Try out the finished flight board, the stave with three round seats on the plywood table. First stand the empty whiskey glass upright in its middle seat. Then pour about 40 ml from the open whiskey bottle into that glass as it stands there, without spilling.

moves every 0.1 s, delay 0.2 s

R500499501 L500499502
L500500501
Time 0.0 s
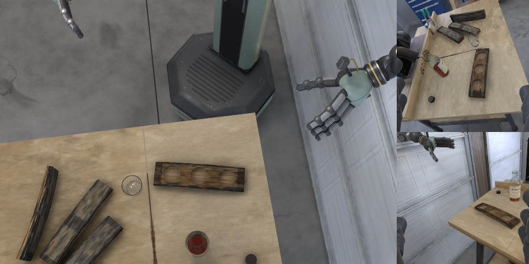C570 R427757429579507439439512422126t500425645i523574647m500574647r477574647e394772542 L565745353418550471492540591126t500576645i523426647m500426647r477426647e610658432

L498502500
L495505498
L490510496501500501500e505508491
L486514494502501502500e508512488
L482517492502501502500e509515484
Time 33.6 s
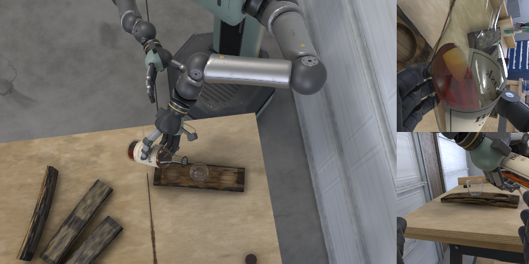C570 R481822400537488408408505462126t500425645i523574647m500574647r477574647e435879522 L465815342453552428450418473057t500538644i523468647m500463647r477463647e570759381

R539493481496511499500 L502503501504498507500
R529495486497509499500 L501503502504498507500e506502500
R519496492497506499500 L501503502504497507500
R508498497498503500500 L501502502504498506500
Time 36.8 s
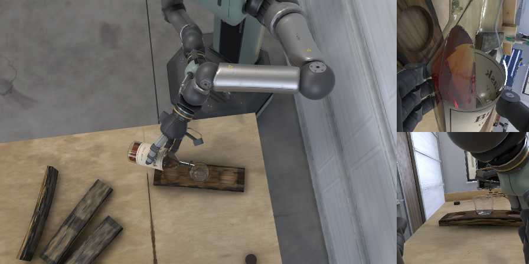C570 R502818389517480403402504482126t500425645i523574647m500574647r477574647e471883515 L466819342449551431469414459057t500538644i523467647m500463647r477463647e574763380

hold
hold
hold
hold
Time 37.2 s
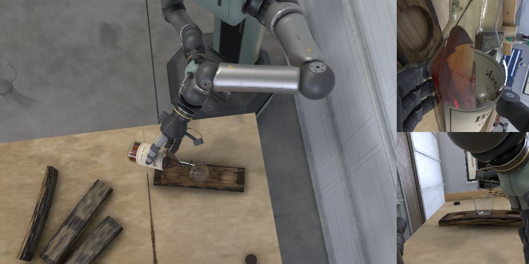C570 R502818389517480403402504482126t500425645i523574647m500574647r477574647e471883515 L466819342449551431469414459057t500538644i523467647m500463647r477463647e574763380

hold
hold
hold
hold
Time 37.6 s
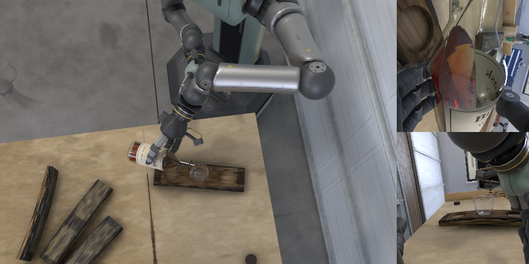C570 R502818389517480403402504482126t500425645i523574647m500574647r477574647e471883515 L466819342449551431469414459057t500538644i523467647m500463647r477463647e574763380

hold
hold
hold
hold
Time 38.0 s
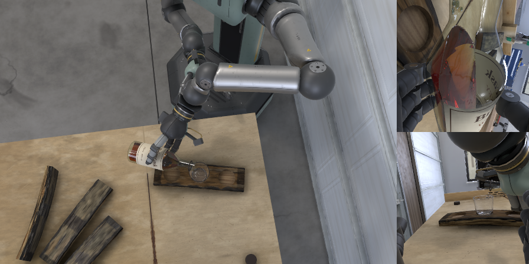C570 R502818389517480403402504482126t500425645i523574647m500574647r477574647e471883515 L466819342449551431469414459057t500538644i523467647m500463647r477463647e574763380

hold
hold
hold
hold
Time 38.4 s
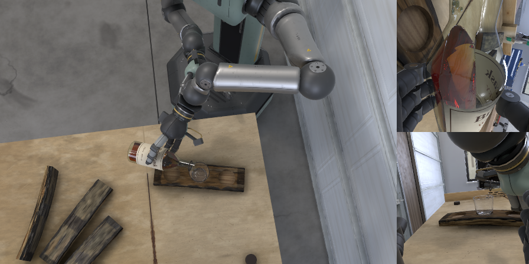C570 R502818389517480403402504482126t500425645i523574647m500574647r477574647e471883515 L466819342449551431469414459057t500538644i523467647m500463647r477463647e574763380

hold
hold
hold
hold
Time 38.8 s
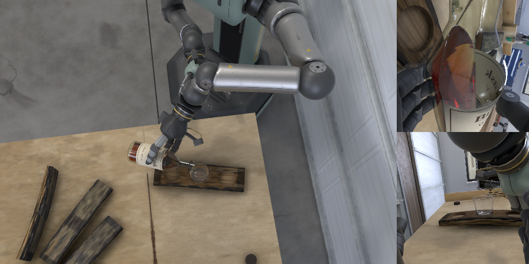C570 R502818389517480403402504482126t500425645i523574647m500574647r477574647e471883515 L466819342449551431469414459057t500538644i523467647m500463647r477463647e574763380

hold
hold
hold
hold
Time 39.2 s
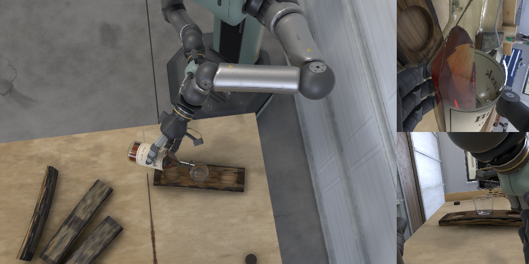C570 R502818389517480403402504482126t500425645i523574647m500574647r477574647e471883515 L466819342449551431469414459057t500538644i523467647m500463647r477463647e574763380

L498497503500500501500
L497497503500500503500
L498497502501500504500e503500501
L500498501501500504500e505498502
